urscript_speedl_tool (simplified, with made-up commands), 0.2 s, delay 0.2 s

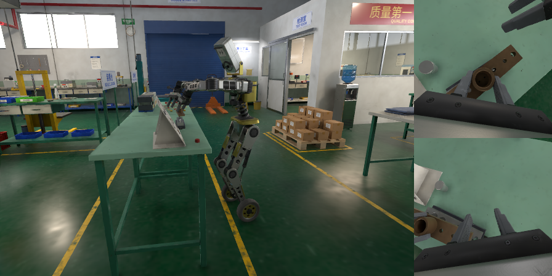R -322 273 2054, -41 83 -38, -68 0 73, 50. L -223 290 1931, -44 83 34, 62 0 79, 46. Base. Camera 424, 0 26 96, 100 2 0

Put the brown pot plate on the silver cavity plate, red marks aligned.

right: speedl(in_tool([0.000, 0.000, 0.000, 0.00, 0.00, 0.00]), a=5)
right: rq_move(139)
left: speedl(in_tool([-0.014, 0.004, 0.035, 0.00, 0.00, 0.00]), a=5)
left: rq_move(176)
set_base([0.000, 0.000, 0.00])
